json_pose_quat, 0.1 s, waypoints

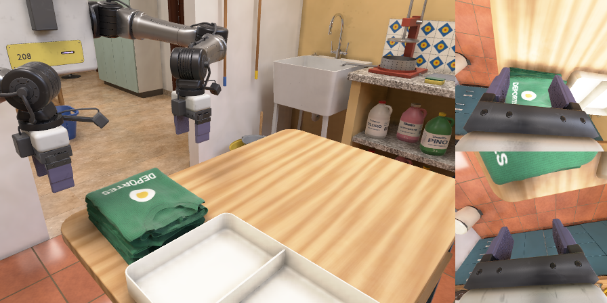R 570 -183 171, 0 0 -100, 100 -2 0, 72. L 574 153 171, 1 0 -100, 100 -2 1, 71. Base. Camera 1196 -344 482, -64 65 -42, 71 71 1
{"right": {"position": [0.570, -0.183, 0.171], "rotation": [0.002, -0.713, -0.701, -0.001], "gripper": 0.072}, "left": {"position": [0.574, 0.153, 0.171], "rotation": [0.002, 0.713, 0.701, 0.004], "gripper": 0.071}, "base": [0.000, 0.000, 0.000]}

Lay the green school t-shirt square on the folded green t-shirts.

{"right": {"position": [0.538, -0.186, 0.176], "rotation": [0.001, -0.713, -0.702, -0.002], "gripper": 0.094}, "left": {"position": [0.543, 0.157, 0.176], "rotation": [0.004, 0.713, 0.701, 0.004], "gripper": 0.094}, "base": [0.000, -0.001, 0.000]}
